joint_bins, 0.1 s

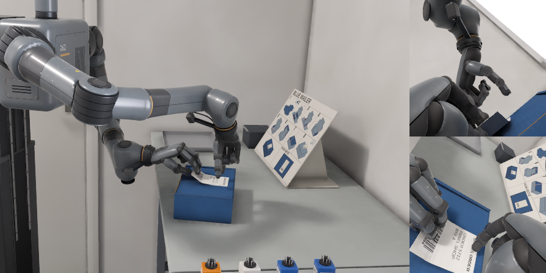R joints 62 41 -65 90 83 -61 -25, 593 -26 122, 0 -15 -99, 17 97 -15, 32, tips 17 13 124, 27 79 125, 6 44 75, -13 40 67. L joints 5 21 -59 94 -82 -62 100, 508 0 101, 81 5 -59, -59 2 -81, 0, tips 16 -40 123, 24 -54 124, 6 -53 125, -14 -42 56. Torso joints 747. Base. Camera 757 -1373 600, -16 95 -27, 98 18 5

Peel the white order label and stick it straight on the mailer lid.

128 128 128 128 127 128 129 85 128 128 128 128 128 128 128 128 128 128 128 128 128 128 128 128 128 128 128 0 128 128 128 128 128 128 128 128 128 128 128 128 128 128 128 128
